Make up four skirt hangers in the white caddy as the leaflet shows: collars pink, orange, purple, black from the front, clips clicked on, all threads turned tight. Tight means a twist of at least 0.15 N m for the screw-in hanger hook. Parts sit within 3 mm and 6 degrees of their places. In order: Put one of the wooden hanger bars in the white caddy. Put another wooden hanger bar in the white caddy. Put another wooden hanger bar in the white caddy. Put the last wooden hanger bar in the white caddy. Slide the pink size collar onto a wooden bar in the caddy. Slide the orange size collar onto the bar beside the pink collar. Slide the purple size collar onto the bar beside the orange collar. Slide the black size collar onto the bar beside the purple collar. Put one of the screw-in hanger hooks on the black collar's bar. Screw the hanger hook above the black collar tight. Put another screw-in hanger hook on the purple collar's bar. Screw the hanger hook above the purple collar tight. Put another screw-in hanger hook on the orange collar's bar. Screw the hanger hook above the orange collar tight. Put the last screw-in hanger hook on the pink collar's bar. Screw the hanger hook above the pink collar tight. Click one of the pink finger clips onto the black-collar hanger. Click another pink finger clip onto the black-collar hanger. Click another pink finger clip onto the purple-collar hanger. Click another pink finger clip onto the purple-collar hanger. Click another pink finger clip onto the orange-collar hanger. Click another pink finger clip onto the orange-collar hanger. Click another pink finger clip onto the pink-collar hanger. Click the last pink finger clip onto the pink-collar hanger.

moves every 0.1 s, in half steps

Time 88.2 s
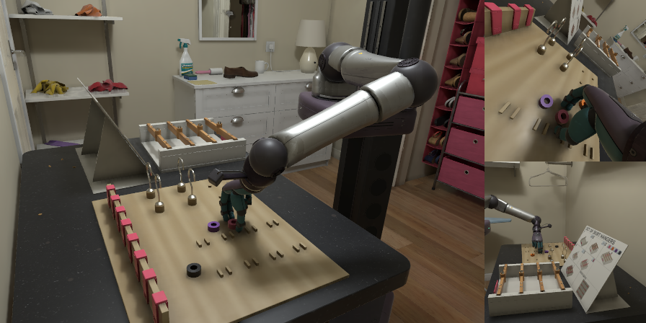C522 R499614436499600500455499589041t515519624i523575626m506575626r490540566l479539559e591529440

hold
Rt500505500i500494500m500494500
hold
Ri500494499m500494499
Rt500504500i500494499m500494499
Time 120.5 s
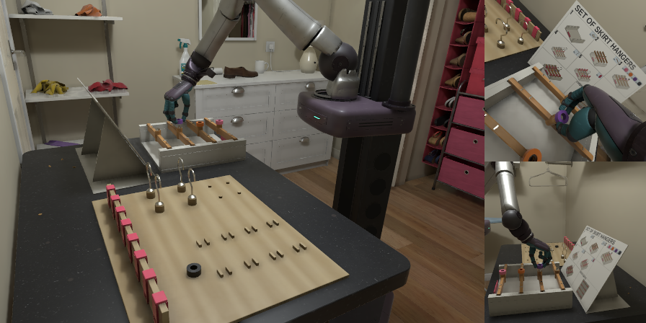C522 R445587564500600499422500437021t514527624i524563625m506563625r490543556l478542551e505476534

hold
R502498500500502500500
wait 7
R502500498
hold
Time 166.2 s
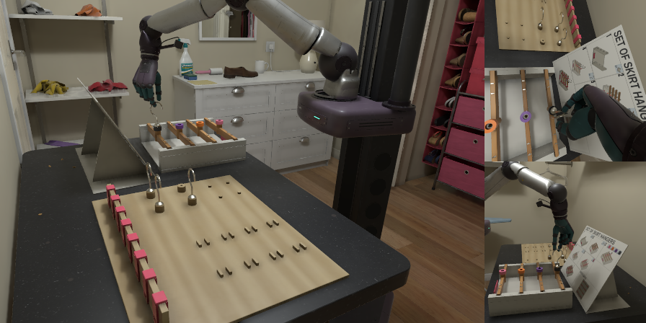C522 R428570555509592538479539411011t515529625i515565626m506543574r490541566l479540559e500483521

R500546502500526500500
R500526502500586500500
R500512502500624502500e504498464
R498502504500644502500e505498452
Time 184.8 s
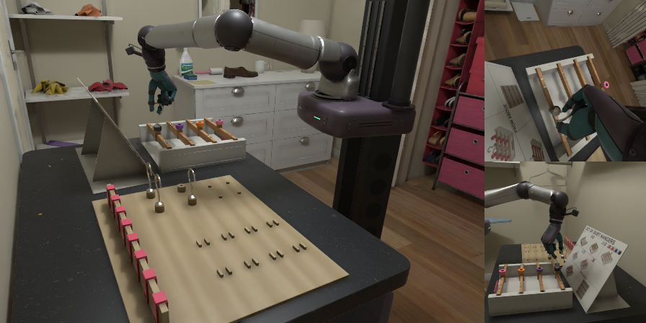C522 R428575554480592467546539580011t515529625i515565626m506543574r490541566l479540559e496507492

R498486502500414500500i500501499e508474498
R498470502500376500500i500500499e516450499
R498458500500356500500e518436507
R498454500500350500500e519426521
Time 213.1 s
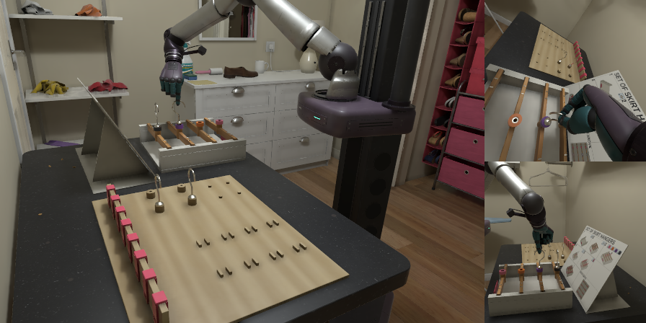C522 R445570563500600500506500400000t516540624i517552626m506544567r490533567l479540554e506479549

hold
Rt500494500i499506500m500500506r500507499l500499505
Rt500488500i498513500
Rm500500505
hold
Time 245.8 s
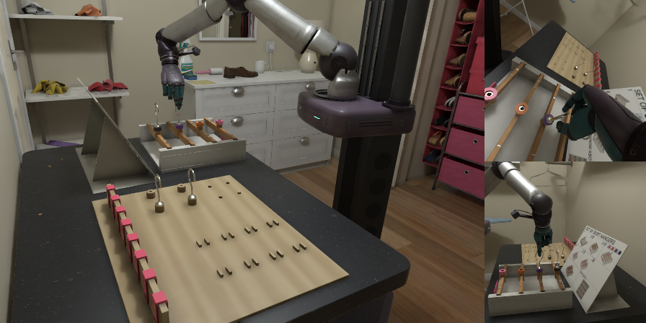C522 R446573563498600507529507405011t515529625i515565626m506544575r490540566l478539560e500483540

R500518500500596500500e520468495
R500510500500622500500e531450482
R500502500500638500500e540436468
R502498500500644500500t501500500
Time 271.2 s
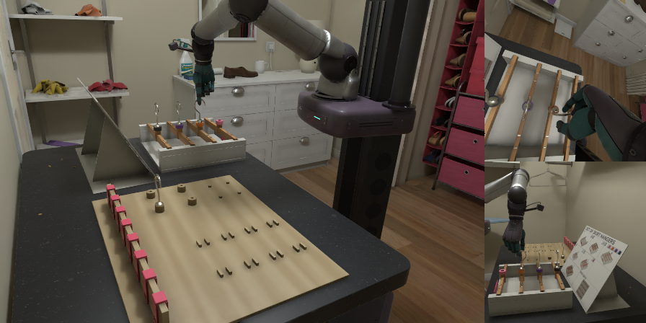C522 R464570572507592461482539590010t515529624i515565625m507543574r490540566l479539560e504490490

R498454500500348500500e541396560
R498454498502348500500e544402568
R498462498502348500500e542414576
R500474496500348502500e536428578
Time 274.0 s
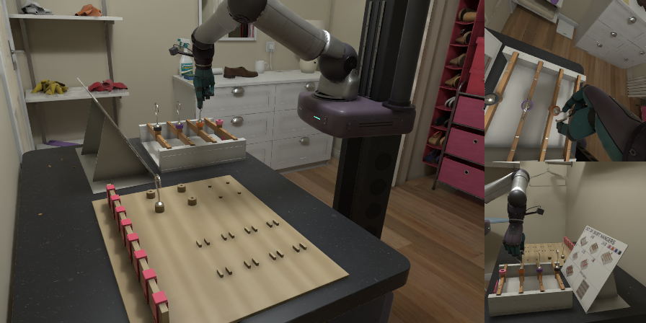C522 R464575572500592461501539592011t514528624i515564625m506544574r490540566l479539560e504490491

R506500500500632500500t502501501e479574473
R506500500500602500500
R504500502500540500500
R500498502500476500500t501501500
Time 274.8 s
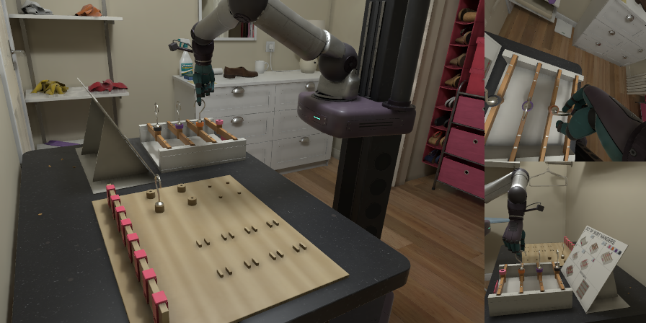C522 R464570572508592461483540590010t516529625i515565626m506543574r490540566l479539560e504490490

R498452498502348500500e543394560
R498456498500348500500e544402570
R498464498500348502500e540414578
R498474496500348502500e534430580
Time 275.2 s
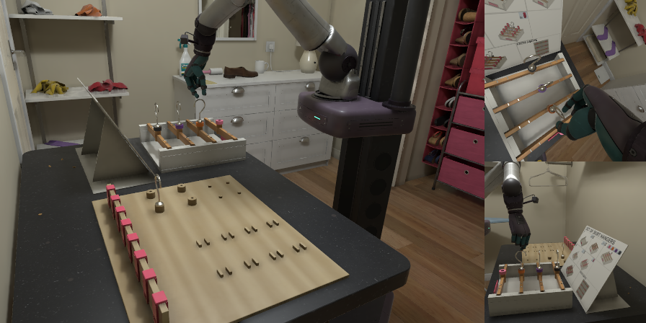C522 R464564572535592481419540544010t515528625i515564626m506543574r490540566l479539560e511473502

R500486496500348502500e528446579
R502492496500346502500e520462575
R502496496500346502500e512474569
R504500496500346502500
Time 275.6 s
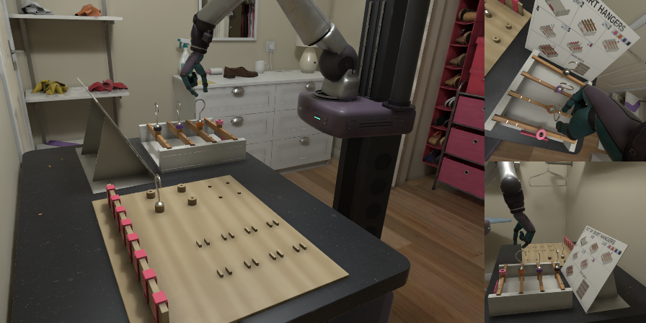C522 R464563573536592516415540464010t515528625i515564626m506543574r490540566l479539560e515465514

R506512496500348500500
R506526498500352500500e488506547
R506546498498370500500e478518535
R506556500498394500500e473524527
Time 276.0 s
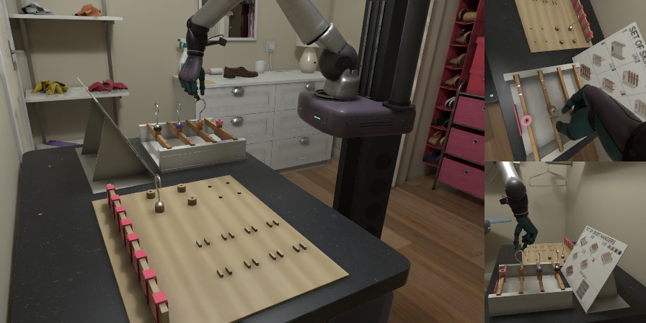C522 R464567572513592537469539413007t515528625i516558624m506543574r490540566l479539560e514465522

R504546500498432500500
R506536504i498512503
Ri500504500
hold
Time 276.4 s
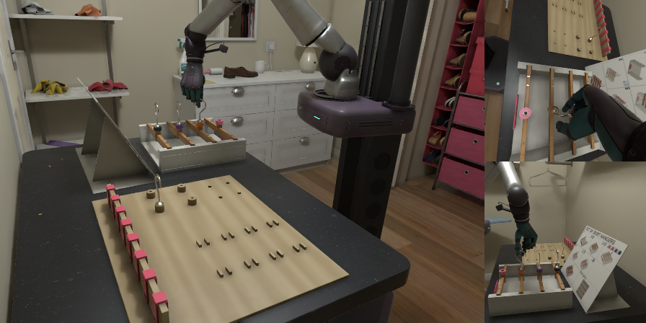C522 R464572573505592539489539409010t515529625i515565625m506543574r490540566l479539560e512467525

R502498500
hold
hold
R502510500500528500500
R500520502500560500500
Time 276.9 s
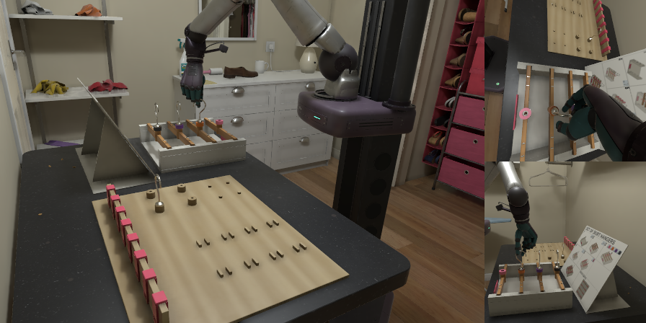C522 R464572573506592538486539409010t515529625i516565625m506543574r490540566l479539560e512467525

R498520502500600500500e491512482
R498512504502626500500e492510468
R498502502502644500500e496508456
R500500504500650502500
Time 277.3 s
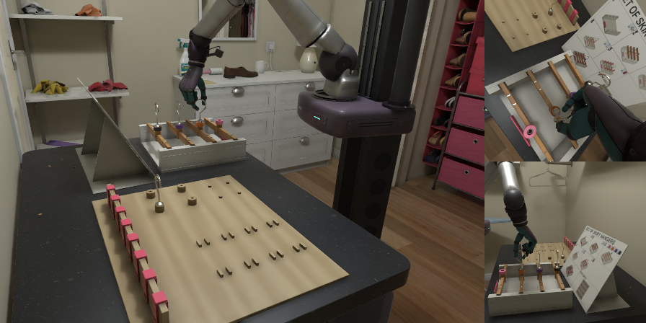C522 R464575573529592527433540437011t515529625i516565625m506543574r490540566l479539560e510469521

R500500504500652502500e495514442
R500498506500652502500
R500498506502652500500e486536421
R502498504502652500500t501501499i499500500m500501500
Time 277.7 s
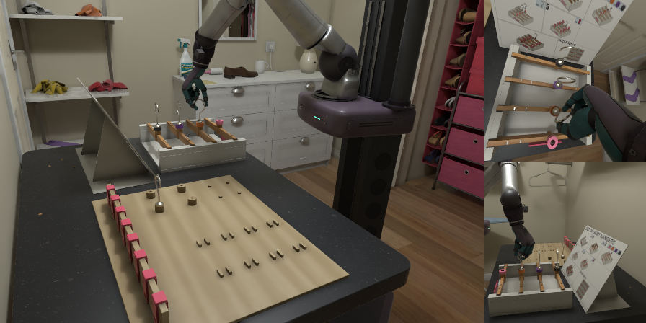C522 R464575573539592494409540512011t514528625i516565625m506543574r490540566l479539560e509472511

R504500504502652500500e479562411
R504498504502652502500i499499500
R506498504500652502500e474586417
R506498504500652500500
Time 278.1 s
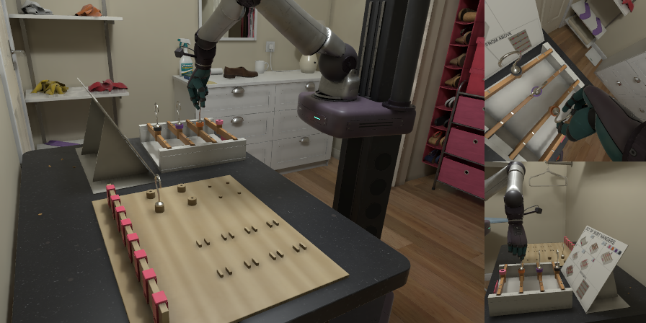C522 R464575572520592467452539578011t515529624i515565625m506544574r490540566l479539560e506483496

R506500504500652500500
R506500502500650500500t501500501e478584457
R506500502502634500500
R506498502500604500500i500499500
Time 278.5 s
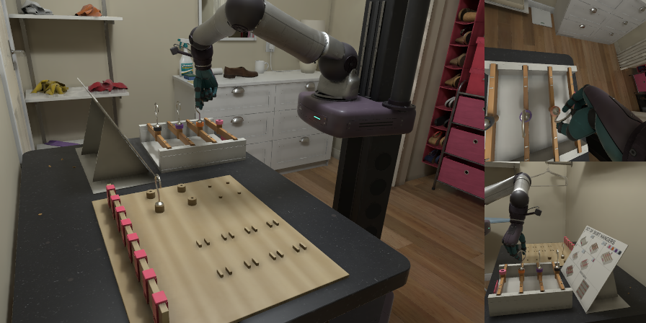C522 R464575572488592463528539588011t515528625i515565625m506544574r490540566l479539560e502497488

R502498502500540498500e492524496
R500496502500474500500
R498486502500414500500t502501500
R496472500498376500500e523426523
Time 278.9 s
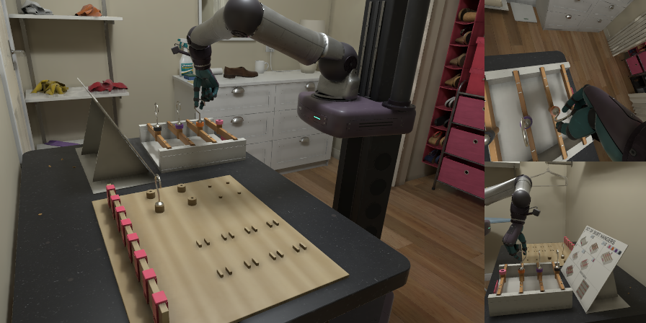C522 R464575572487592463529539587010t516529625i515564625m506544574r490540566l479539560e502497488

R496460502500356500500t500500499i500501500e532408536
R496456500500350500500e537400548
R498454500502348500500t499500500e543396560
R498454498502348500500e544402570
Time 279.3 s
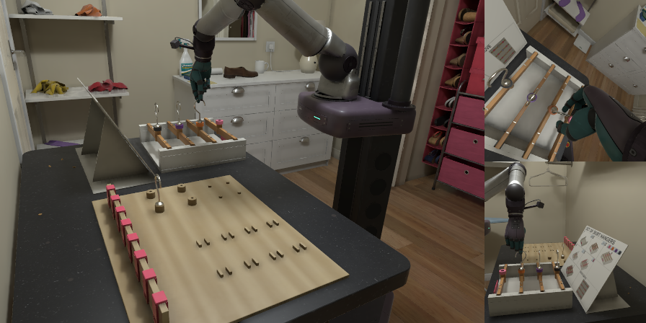C522 R464568572520592466454540580011t516529624i515565625m506544574r490540566l479539560e508480495

R500462498500348500500e542414576
R500474496500348502500e534430580
R500486496500346502500e526446579
R502494496500346502500e520462575
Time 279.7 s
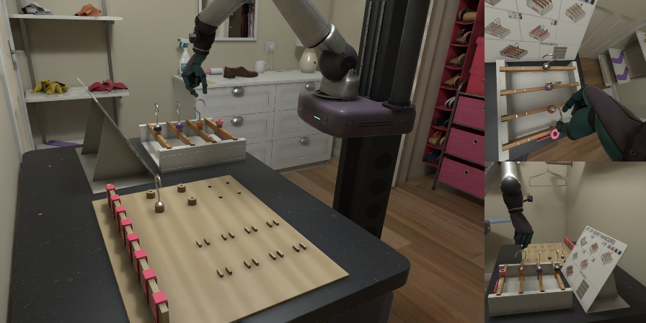C522 R465563572539592494409540515010t515529625i515565625m506544574r490540566l479539560e514467508

R502496496500348502500
R504500496500348500500
R504510496498348500500e497496554
R506526496498350500500e486508545
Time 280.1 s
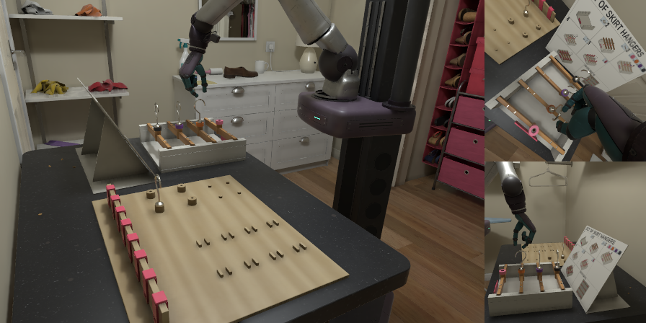C522 R464563573529592527432540439010t515529625i515565625m506544574r490540566l479539560e516464520

R506546498498368500500e478518535
R506558500498398500500
R504558502500462500500
R502554504500526500500
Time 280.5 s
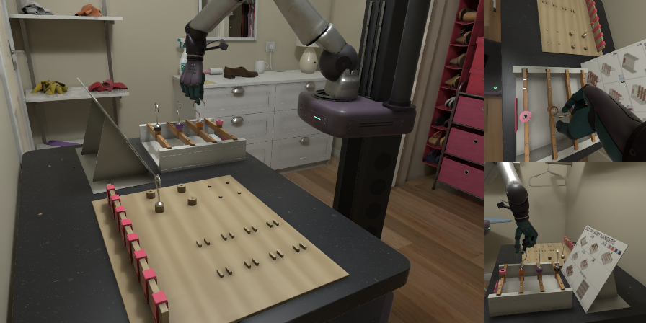C522 R464572573509592538481539410010t515529625i515564625m506544574r490540566l479539560e512467525

R498528502500586502500e487514485
R498512502500624502500e492508470
R498502504500644500500e496508458
R498498506500650500500m500499500
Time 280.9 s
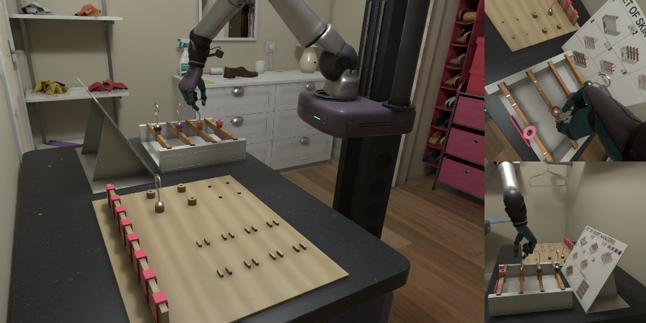C522 R464575573529592527433539437010t515529625i515564625m506544574r490540566l479539560e510469521

R498500506500652500500e495514442
R500500506502652502500
R502500506502652502500i499501500e486534421
R502500506502652500500
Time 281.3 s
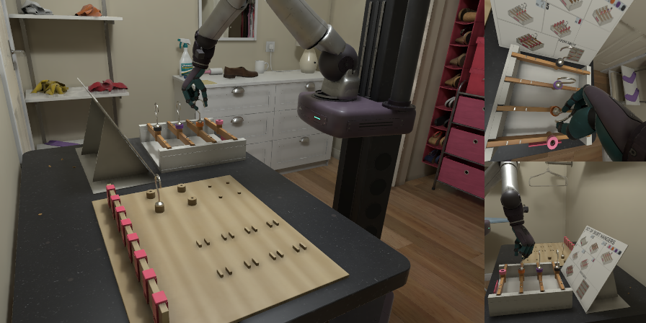C522 R464575572539592495409539512010t515529625i516564625m506543574r490540566l479539560e509472511

R504500506500652500500t500500499e477562411
R504500504500652500500
R506498504500652500500e476584417
R506498502502654500500t501500500i499502501
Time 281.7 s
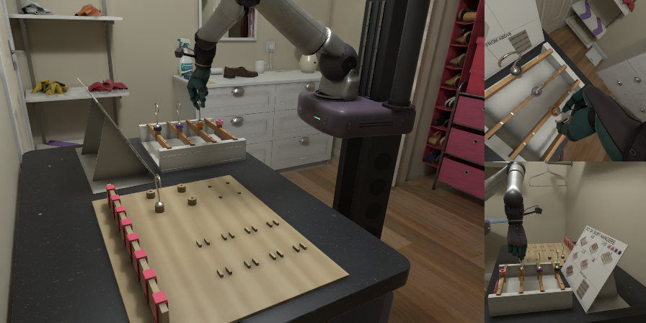C522 R464575572520592466452540578010t514529624i515564625m506543574r490540566l479539560e506482497

R506500502502654500500e475594439
R506500502500650500500
R508500502500632500500e479572475
R506500502500602500500e483554487
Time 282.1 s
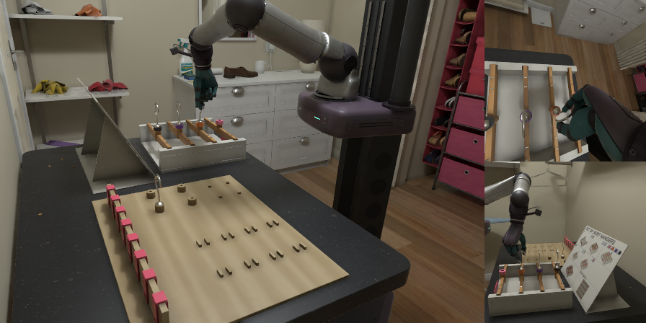C522 R464575572488592463528539588011t515529624i515565626m506543574r490540566l479539560e502496488

R504500500500540498500
R500498500500474500500t501500501
R498486502498414500500i499501500e515450513
R496472502498376500500i500501499m500501500e523424523
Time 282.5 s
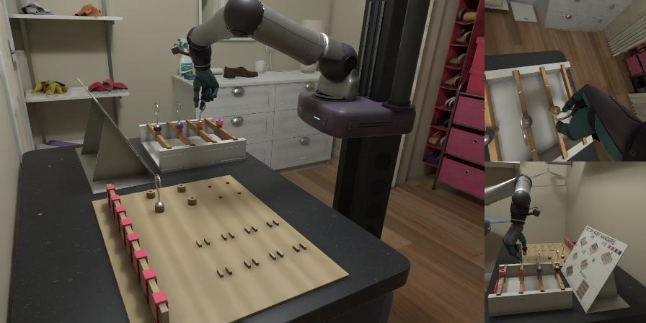C522 R464575572487592463529539587011t515528625i515565626m506543574r490540566l479539560e502497488

R496460502500356500500i500500499e532408536
R496454500502350500500e539398548
R498454498502348500500e543396560
R498454498502348500500t499500499m500499500e544402570
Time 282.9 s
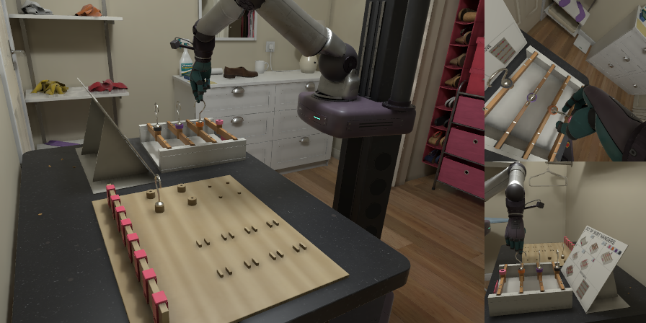C522 R464568572520592466454539580011t516528625i515565625m506544574r490540566l479539560e508480495

R498464498500348500500e540414578
R498474496500348502500e534430582
R500486496500348502500e526446581
R502492496500346502500e520462575
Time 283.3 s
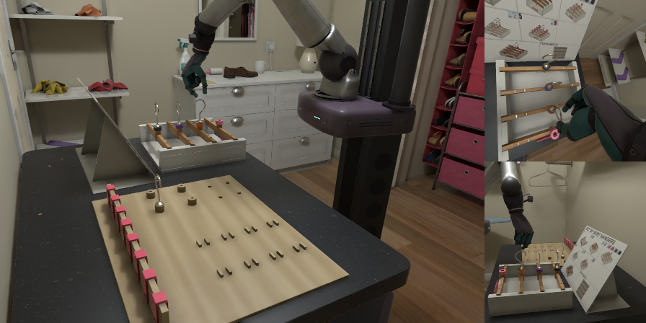C522 R464563572539592494409540515011t515528624i515565625m506543575r490540566l479539560e514467509

R504496496500346502500e512476569
R504500496500348500500
R506512496498348500500
R506526498498352500500e489506549
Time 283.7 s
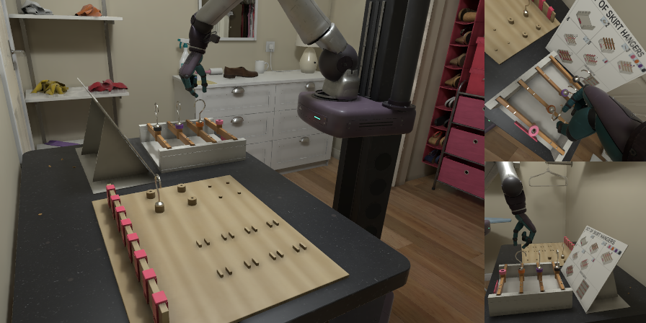C522 R464563573530592527432540439011t515528624i515565625m506543575r490540566l479539560e516464519

R506546498498368500500e480516537
R504556500498394500500e475524527
R504546500500432500500
Ri499508503
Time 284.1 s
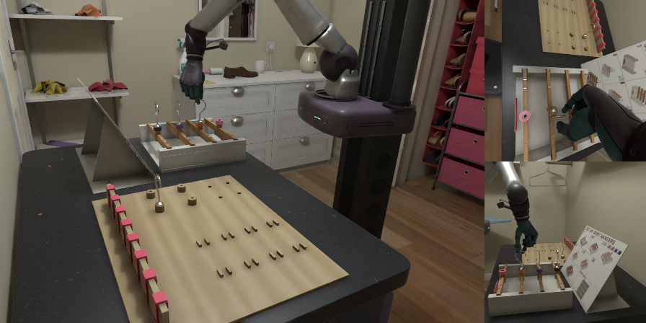C522 R464571573507592539484539409010t515528624i515564625m506543574r490540566l479539560e512467525

Ri500502501
hold
Ri500499500
R502500500
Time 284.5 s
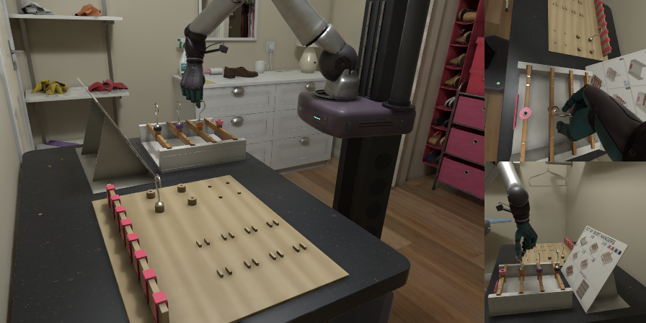C522 R464572573505592539489539409011t515529624i515565626m506543574r490540566l479539560e512467525

hold
hold
hold
R502510502500528500500
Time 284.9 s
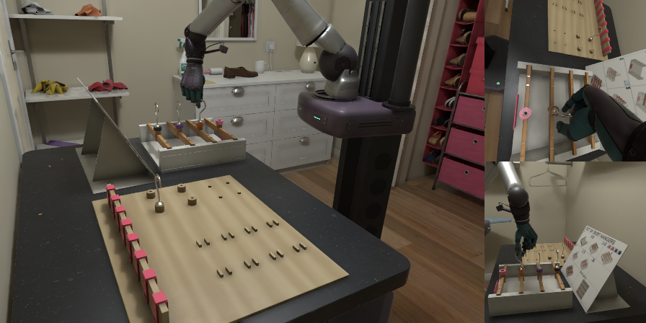C522 R464573573505592539488539409010t515529624i515565626m506543574r490540566l479539560e512467525

R500520502500560500500
R500520502500600500500e489510483
R498512502500626502500e492508470
R498502504500644502500e496506458
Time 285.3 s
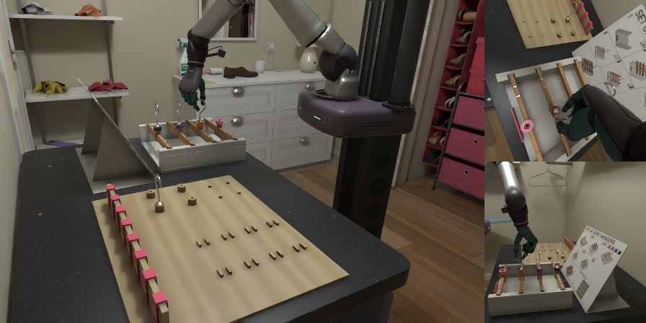C522 R464576573523592532448540424010t515528624i515565626m506543574r490540566l479539560e511468523

R498500506500650502500
R498498506500652500500e495514442
R500498504500652500500t501501501
R502498504500652500500e488534421
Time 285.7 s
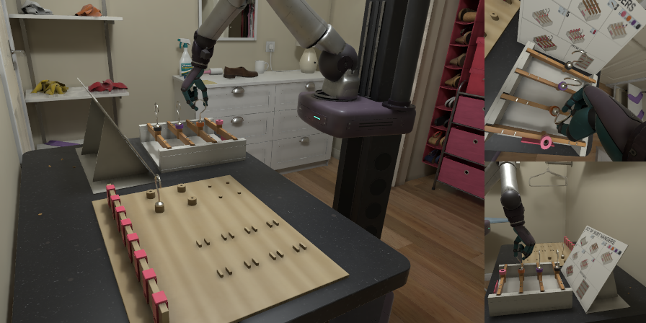C522 R464576573540592503409540492011t514528624i515565626m506543574r490540566l479539560e510471514

R502498504502652502500t502501501
R504500504502652500500i499500500e479560409
R504500504502652500500
R506500504500652500500e473584415
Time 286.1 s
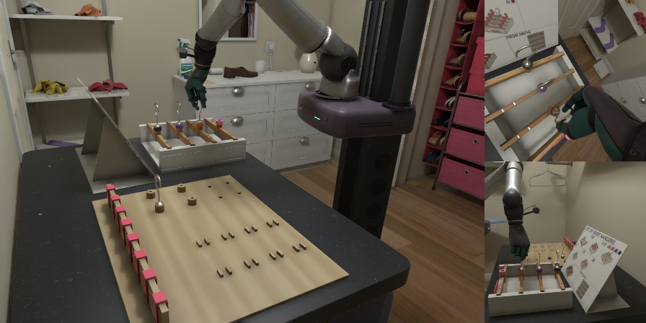C522 R464576572528592472436540566010t515529625i515565626m506543574r490540566l479539560e507479500

R506500504502652500500t501500499
R506498502502652500500m500501500e475594437
R506498502502650500500
R506498502500632500500i500500499e479572475
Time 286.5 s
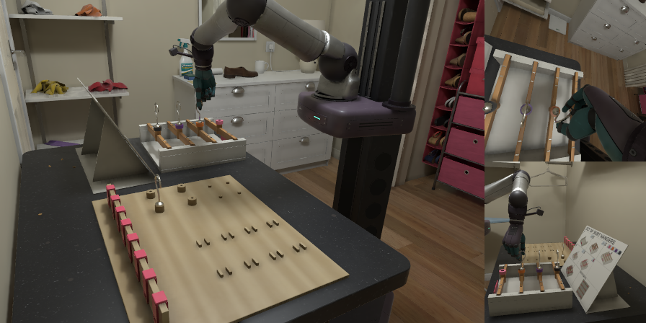C522 R464576572496592461510539592011t515529624i515565626m506544574r490540566l479539560e503494489

R504500502500604500500
R502500502500540500500
R500498502500474500500
R498484502498414500500m500499500e515454511
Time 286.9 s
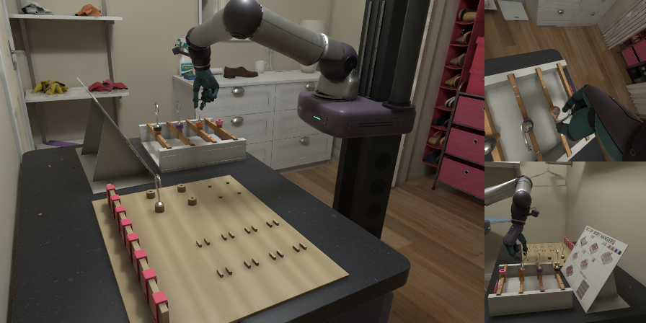C522 R464576572483592466541539583011t515529624i515564625m506544574r490540566l479539560e501498488

R498470502498376500500e523426523
R496460502500358500500t499500500i500500501e532408534
R498456500502350500500e539396550
R496454498502348500500e543396562
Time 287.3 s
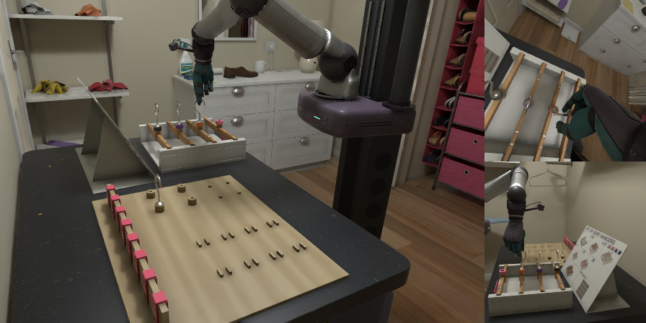C522 R464570572512592462473540588010t515529624i515565625m506543574r490540566l479539560e506484493

R498454498500346500500e546402572
R498462498500348502500e542416578
R500474498500348502500e534430580
R500486496500348502500e526446579
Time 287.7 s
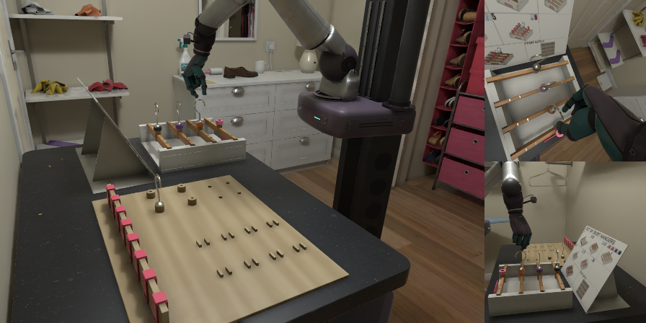C522 R464564572537592485415540534010t515529624i515565626m506543574r490540566l479539560e513470506

R502494494500346500500e518462575
R502498494500346502500
R504500496500348502500e507486562
R506510498498348502500
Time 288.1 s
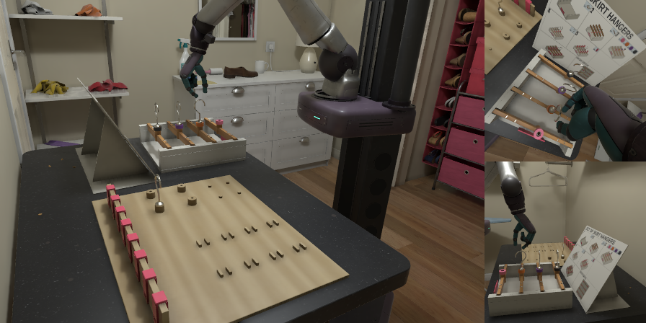C522 R464563573534592520420540455010t515529624i515565626m506543574r490540566l479539560e516464518

R506526498500352500500
R506546498498368500500e480518537
R504558498498398500500
R504558502500460500500
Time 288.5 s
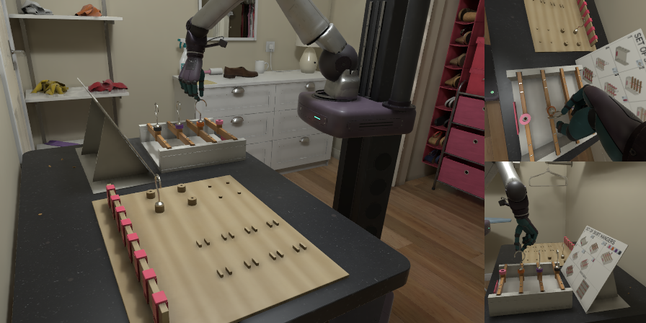C522 R464568572510592538475539411007t515529624i516558624m506543574r490540566l479539560e514465524

R502556506500526500500i499507501
R500528504500586500500e485514487
R500512502500624500500i500501500e490508470
R498502502500644500500e494506458
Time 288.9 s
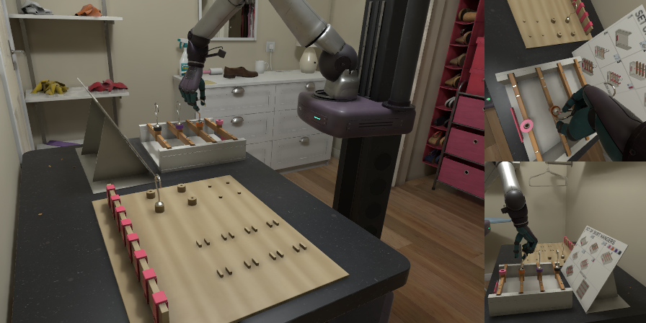C522 R464576573522592532448539424010t515529624i515565625m506543574r490540566l479539560e511469523

R498500504500650500500
R498500506500652502500e495514442
R500500506502652502500m500501501
R502500506502652500500t501501500i499501500e488534421
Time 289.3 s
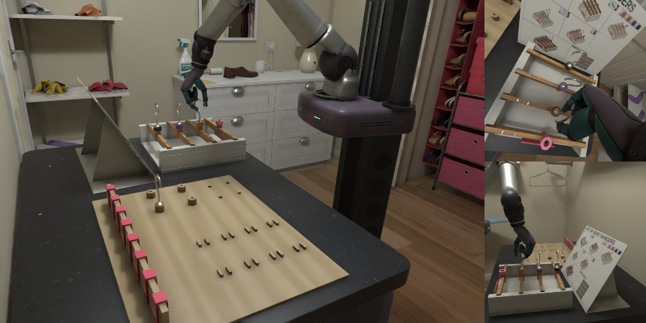C522 R464576573539592503408539492010t514528624i516564625m506543574r490540566l479539560e510470515

R502500506502652500500
R504500506500652500500e477560411
R504500506500652500500i499502501m499500501
R506500504500652500500e473586415
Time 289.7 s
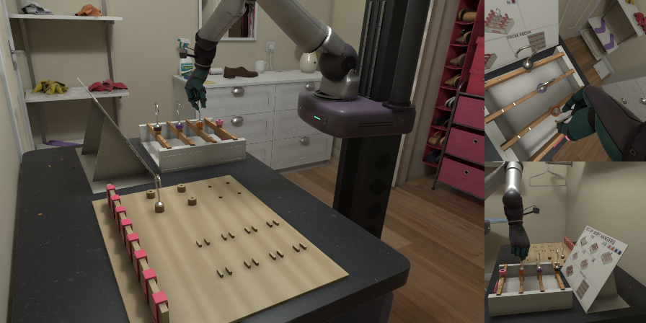C522 R464576572527592471436539566010t514529624i515564625m506544574r490540566l479539560e507479501

R506500504502652500500
R508500502502654498500t502500500e475596435
R508500500500650498500e475588453
R508500500500632498500i499502500e479574473
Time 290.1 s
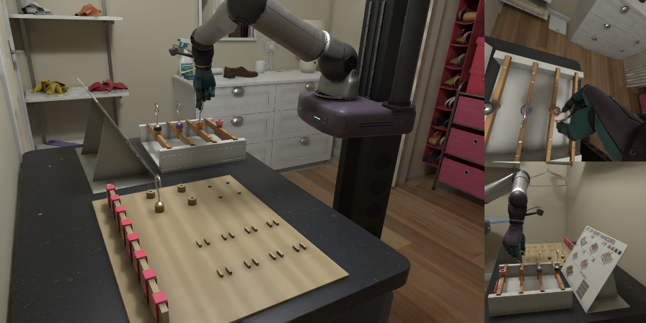C522 R464576572495592461510539591010t515529624i515564626m506544575r490540566l479539560e503493489

R506502500500602498500t501500501e483554487
R504502502500540498500
R500498502500474500500i499502500m501500500
R498486502498414500500e515452511
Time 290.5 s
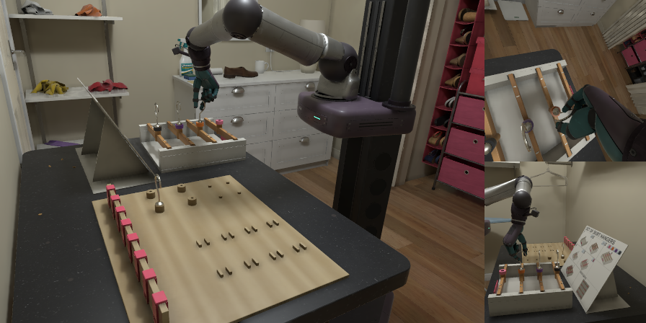C522 R464576572483592466541539583010t516529625i515564625m506544574r490540566l479539560e501499488

R498472502498376500500t499500499e525424523
R496460500500358500500i499500500e532408536
R498454500500350500500i500499500e539396550
R496452498502348500500e543396562
